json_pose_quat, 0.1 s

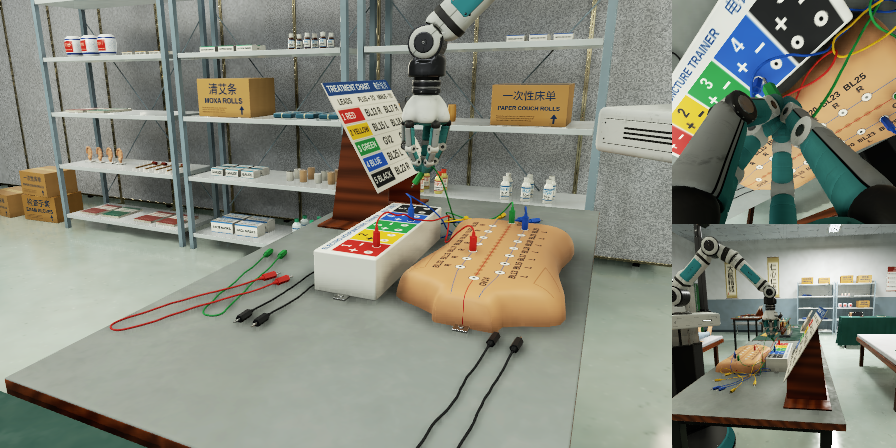R 420 427 197, 0 0 -100, -81 -59 0, 5, tips 0 -12 147, 6 -3 150, 5 8 149, -8 7 148, -8 -2 146. Base. Camera -628 981 395, 91 -31 -27, -32 -95 -1
{"arm": {"position": [0.420, 0.427, 0.197], "rotation": [0.001, -0.891, 0.454, 0.000], "gripper": 0.005, "thumb": [0.000, -0.012, 0.147], "index": [0.006, -0.003, 0.150], "middle": [0.005, 0.008, 0.149], "ring": [-0.008, 0.007, 0.148], "little": [-0.008, -0.002, 0.146]}, "base": [0.000, 0.000, 0.000]}

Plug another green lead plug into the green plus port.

{"arm": {"position": [0.401, 0.442, 0.196], "rotation": [0.000, -0.893, 0.450, 0.001], "gripper": 0.000, "thumb": [0.000, -0.004, 0.143], "index": [-0.007, 0.002, 0.144], "middle": [-0.002, -0.003, 0.143], "ring": [0.001, -0.002, 0.141], "little": [-0.001, 0.000, 0.142]}}
